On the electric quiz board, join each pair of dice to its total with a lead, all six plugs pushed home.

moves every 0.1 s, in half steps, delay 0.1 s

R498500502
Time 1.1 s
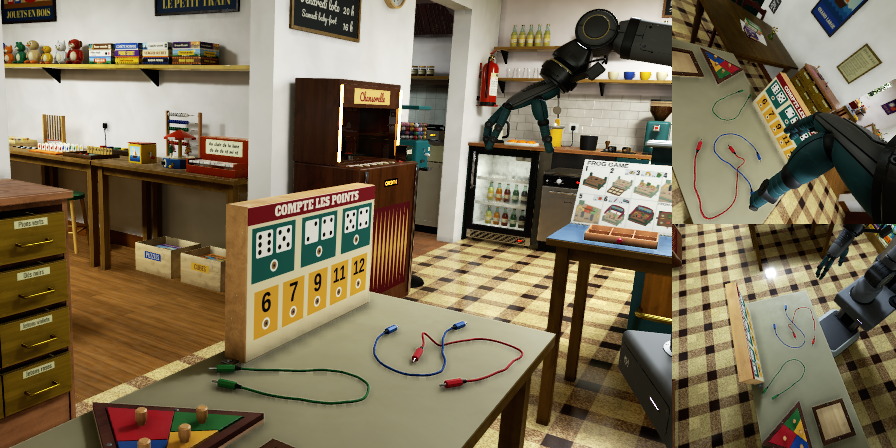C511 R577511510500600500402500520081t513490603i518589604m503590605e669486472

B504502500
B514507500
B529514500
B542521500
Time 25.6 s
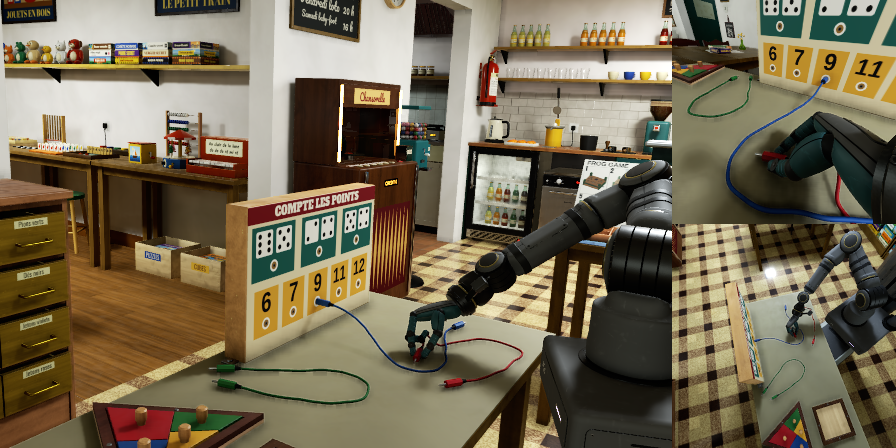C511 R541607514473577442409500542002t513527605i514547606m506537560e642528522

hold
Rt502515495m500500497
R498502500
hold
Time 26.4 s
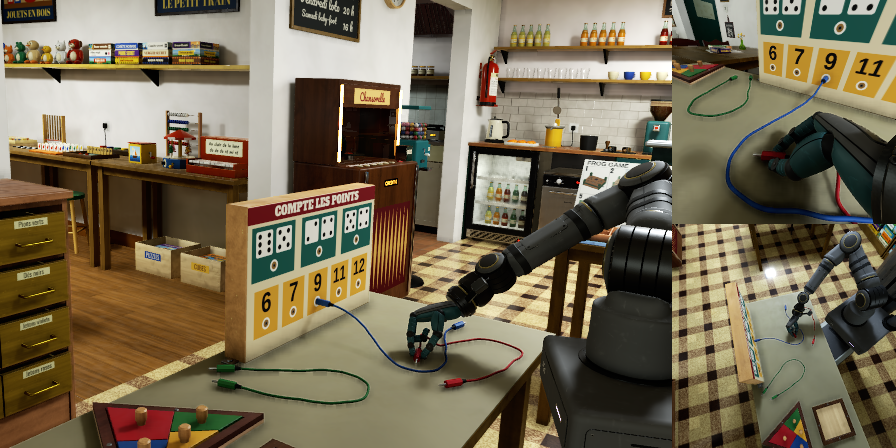C511 R541608514473577442409500542001t513528604i517548606m506537555e642529522

R500488500
R500474500500510500500
R498462502500522500500
R495454511498534500500
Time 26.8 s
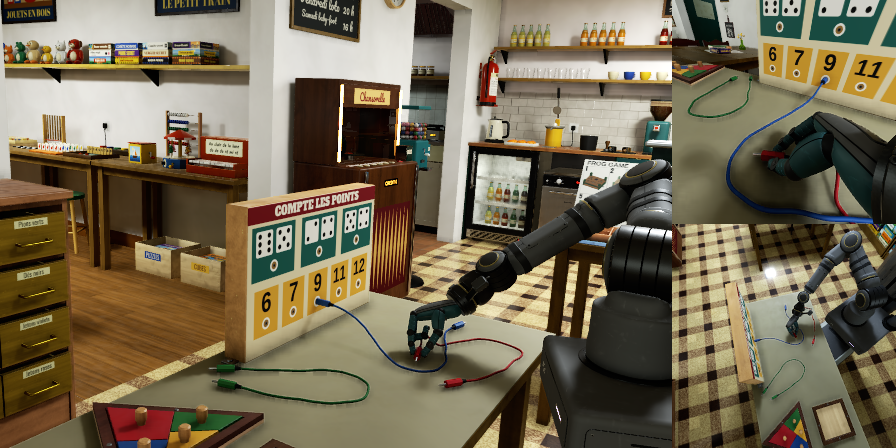C511 R542605514472577443410500544002t513528604i517548606m506538553e643526520

R491454520498544500500
R486458530498550502500
R483464537498552502500
R480472541500554502500t504515495
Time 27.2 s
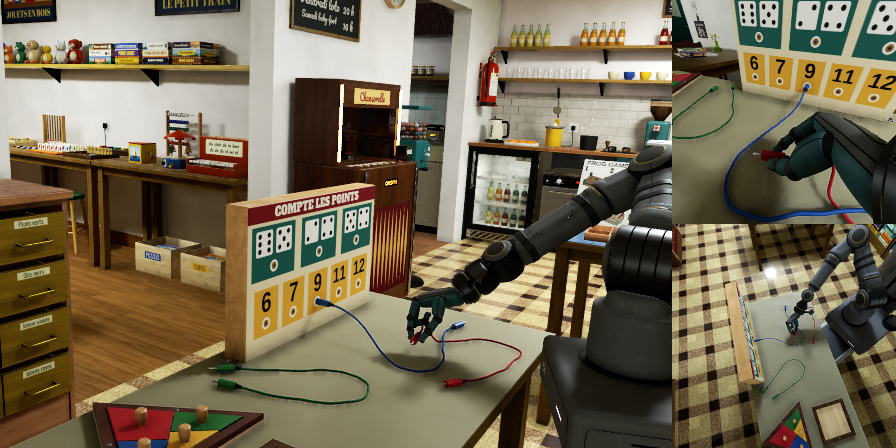C511 R540599517460576449422501562002t513528604i517548606m506538553e643518516

R478478546498554500500
R477484548500554500500
R475490548500554502500
R475494548500552502500
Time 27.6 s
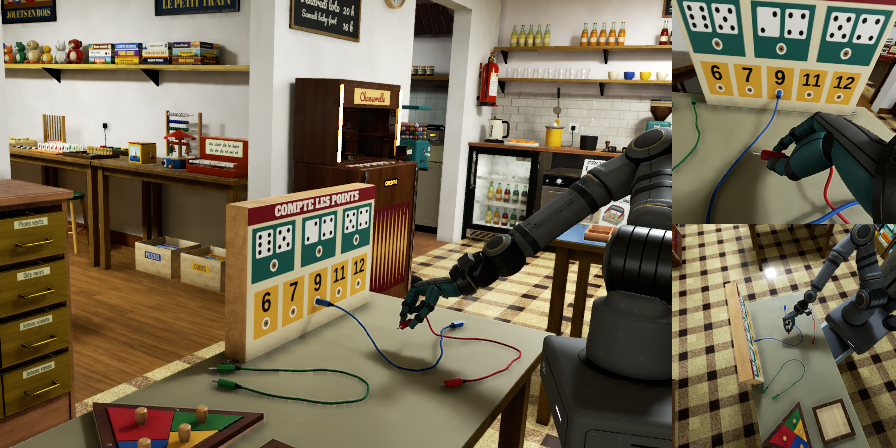C511 R536595525446576463445501583002t515528604i517548606m506538553e637511515

R473496548500554502500
R475496550500554502500
R473498550500554502500
R473498550500554502500t504515495
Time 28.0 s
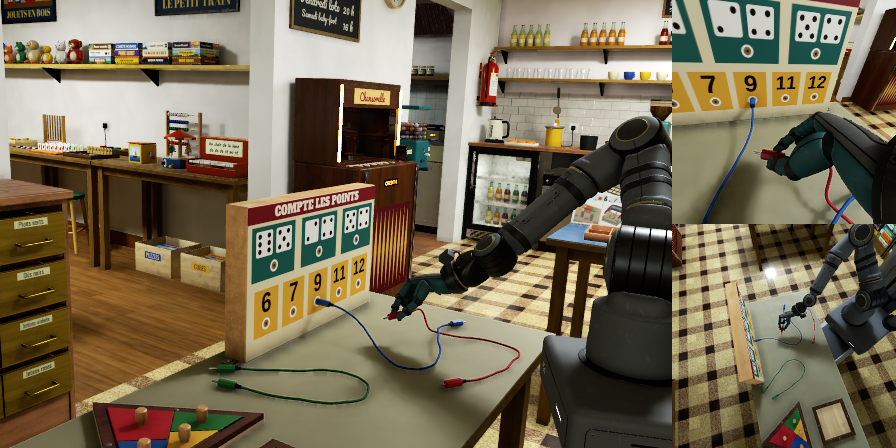C511 R532595532438575477466500594002t515528604i517548606m506538553e628508515

R473498548500554502500
R471498549500554500500
R470498547500554500500
R468498547500552500500
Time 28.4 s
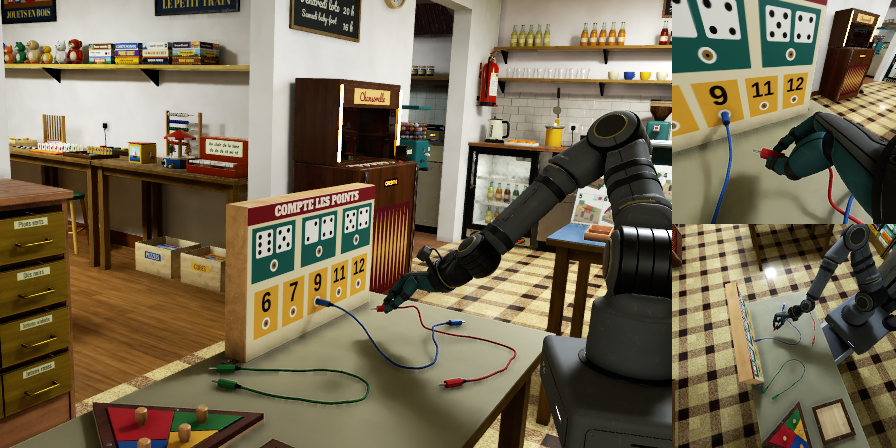C511 R528595540434575495493500600002t516528605i517548606m506538553e618507516

R468500545500552502500
R466500545500552502500
R466500543500554502500
R462500542500554502500
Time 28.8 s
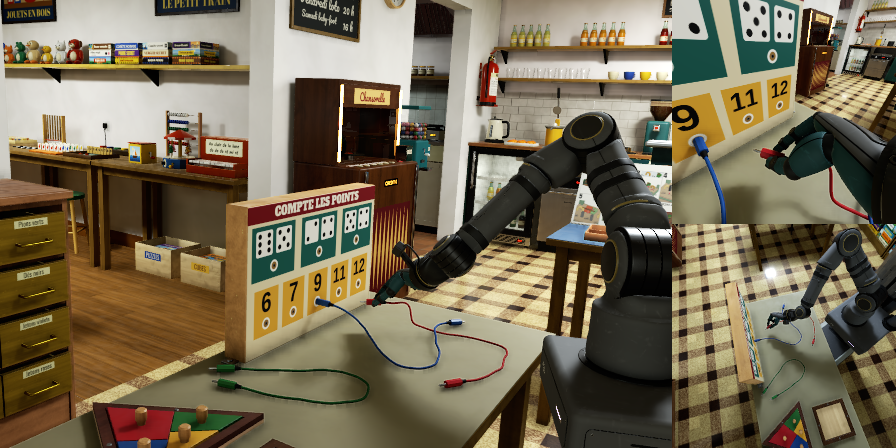C511 R523594548434574513520501598002t517528605i517548606m506538553e608510518

R461500538502554500500
R460500534502548500500
R463500525502542500500
R472500518500530500500
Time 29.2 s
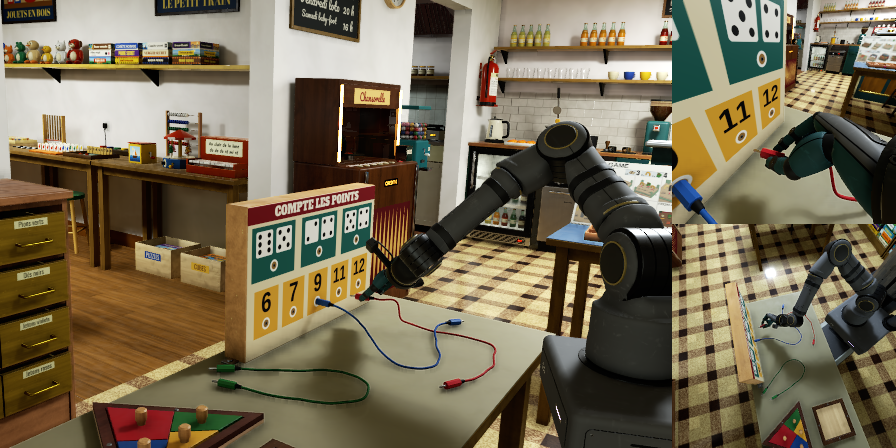C511 R518594554439573530545500589002t517528605i517548606m506538553e597515519

R481500511
hold
hold
hold
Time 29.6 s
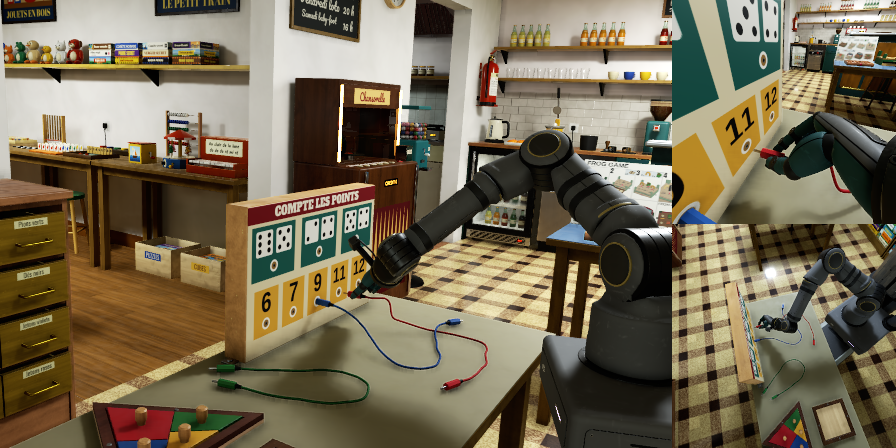C511 R515594556443574536554501584002t517528605i517548606m506538553e593517519

hold
R497502505505500507500
R493504509508500511500
R490506512508502511500
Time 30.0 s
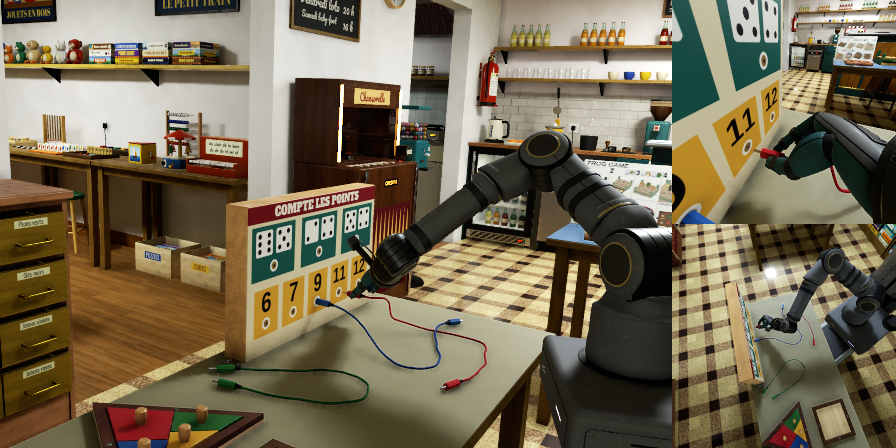C511 R514595557441571538554500584002t517528605i517548606m506538553e593518519

R489504510
R489500510
R489498508502500502500
R489500508
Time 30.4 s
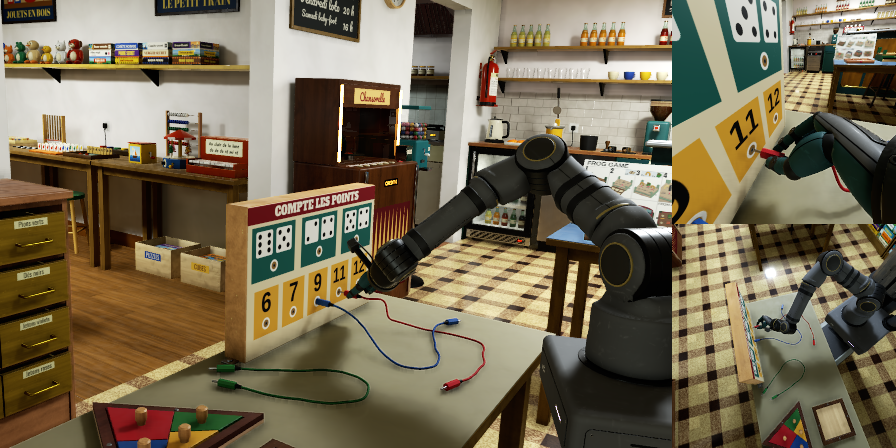C511 R513595558439569540555500584002t517528605i517548606m506538553e592519519

R489500506
hold
hold
R496500503
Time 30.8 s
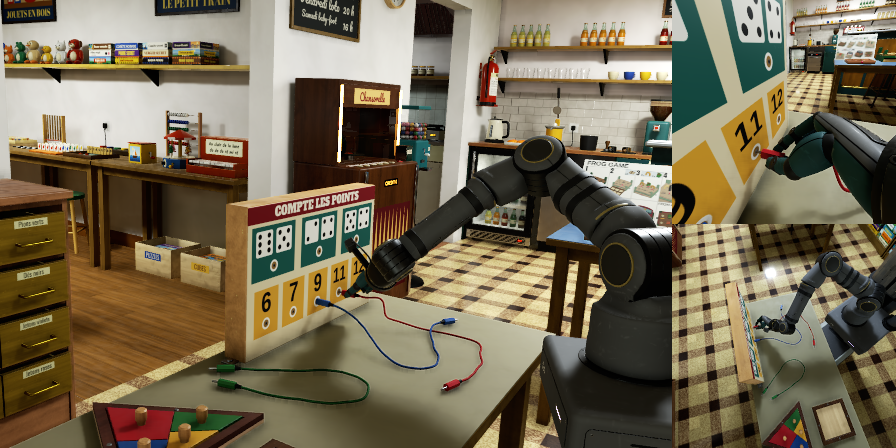C511 R512595559439569540555500584002t516528605i517548606m506538553e591520520

hold
hold
hold
hold
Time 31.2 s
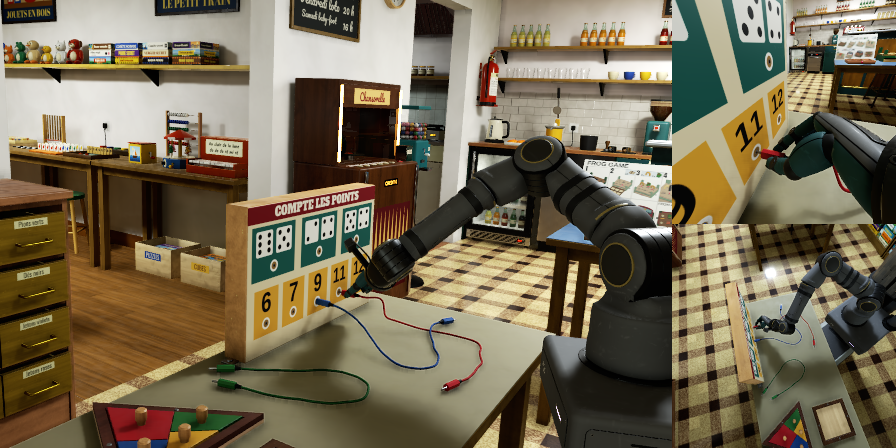C511 R512595559439569540555500584002t516528605i517548606m506538553e591520520

R494500501t503517494i500481492
R490500503500502500500t503521491i501477489
R486500504500504500500t504522491
R485500506500506500500e488516504
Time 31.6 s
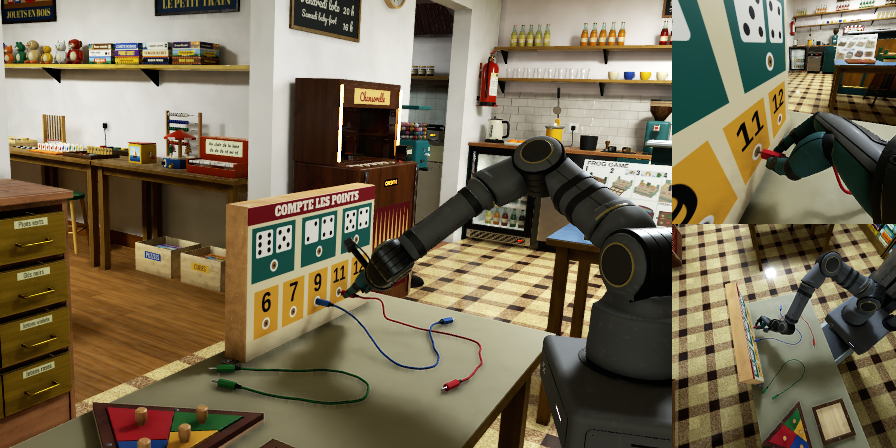C511 R511595559439569540555500583002t516528604i514547606m506538553e590520519

R485500508500506500500t503522491
R485500510500506500500i504478490
R485500510500506500500
R485500510
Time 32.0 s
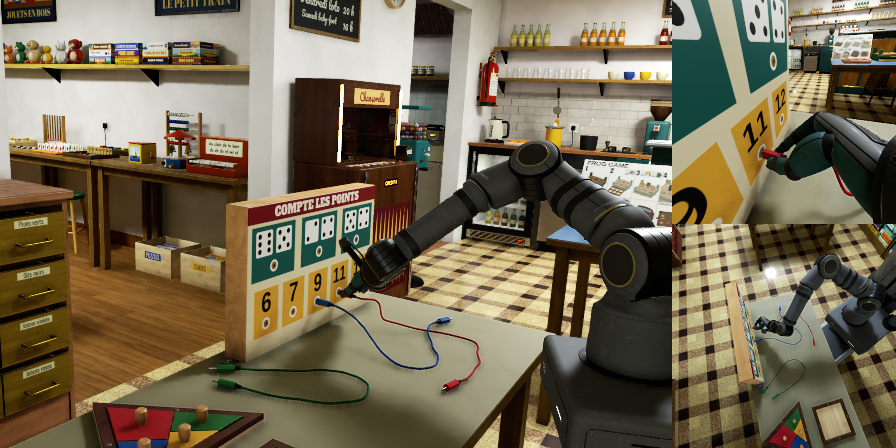C511 R509595560441569542558500582001t514529604i513548606m506538553e589522520

hold
R491502505
hold
hold
hold
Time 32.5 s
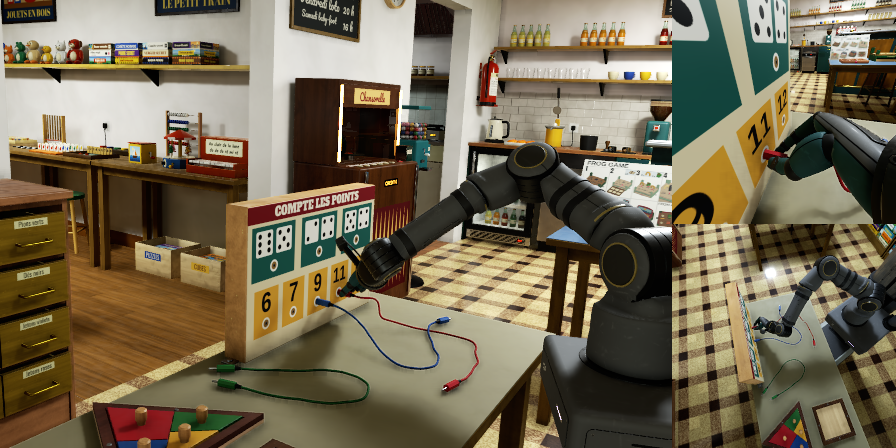C511 R509595560441569543559500581001t514529604i513549606m506538553e588523520

R496502503t503516495i503482493
R500502500t501505498i501494498
Rt500499500i500501500
R500502500t500499500
Rt500498500i499501500
Rt500498500i499502500
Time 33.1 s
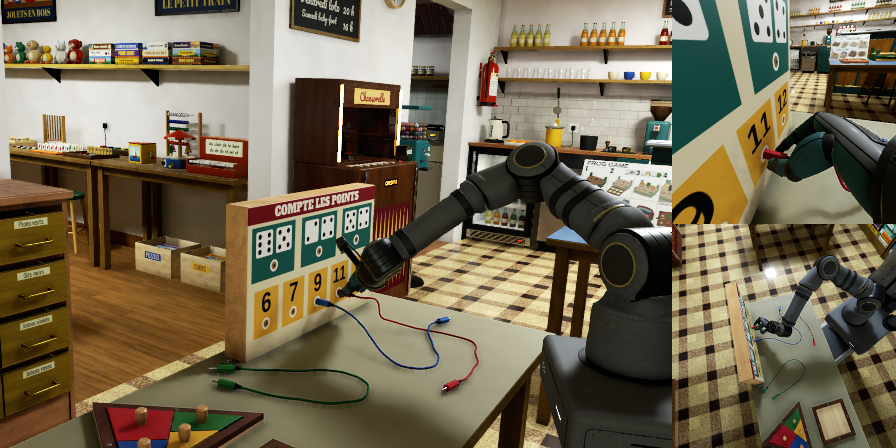C511 R509595560441569543559500581005t514527604i513551606m506538553e588523520

Rt500494500i499506499m500500501
Rt500493500i500508499m500501503
Rt499495500i500505499m500499505
Rt499499500m500499503
R502498500t499499500i500501500m499499505
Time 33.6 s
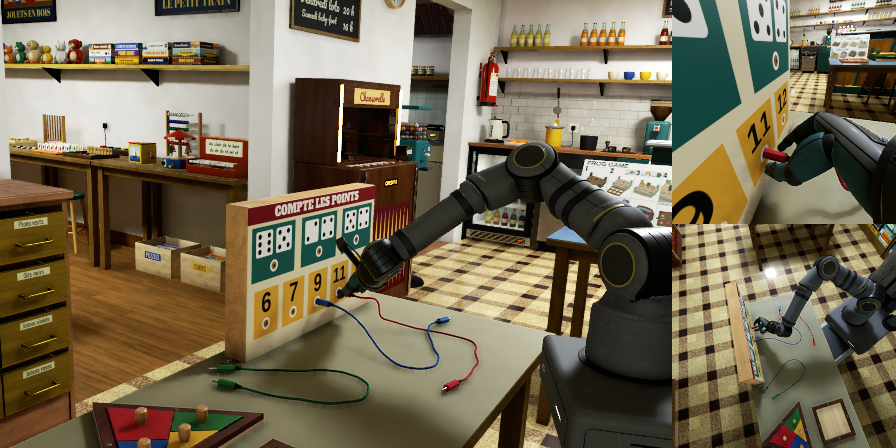C511 R509595560441569543559500581014t513521604i513557605m506538557e588523520

R506490497i500501500m499500504
R510482486m500500504
R506468457500496500500
R495462424500494500500
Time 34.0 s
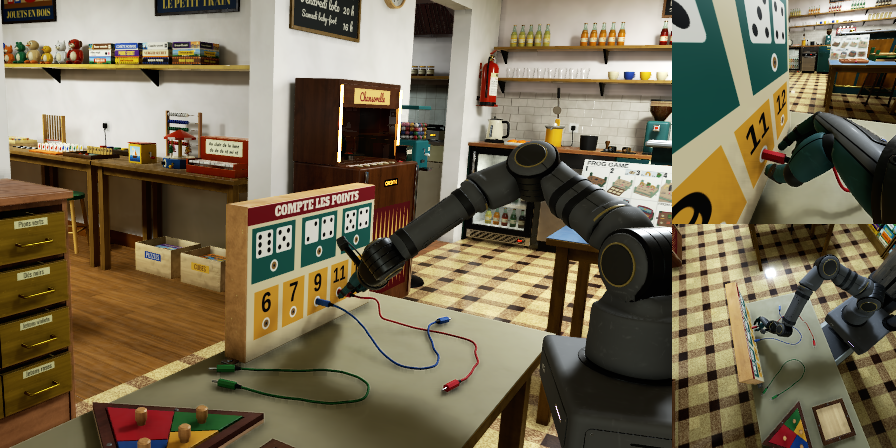C511 R510593559441569542559500581015t513521604i513559605m505537561e589521519

R473468397500490500500m500500501
R450480380498486498500e464492475
R434496376498484498500e448510475
R423504374498482498500e437520473
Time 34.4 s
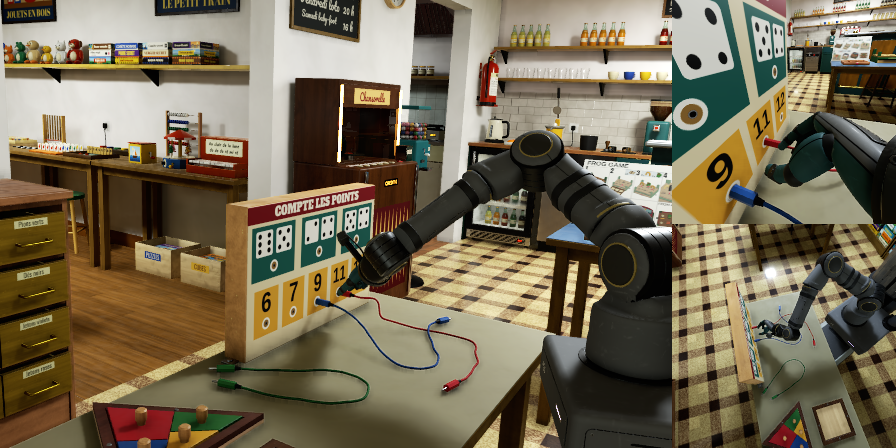C511 R506589545439569539554500584015t513520604i513559605m506537562e586518516

R421510374500484498500e429526468
R419510372500482500500e426528462
R419512374500484500500e425532456
R419512374500482500500e426534450
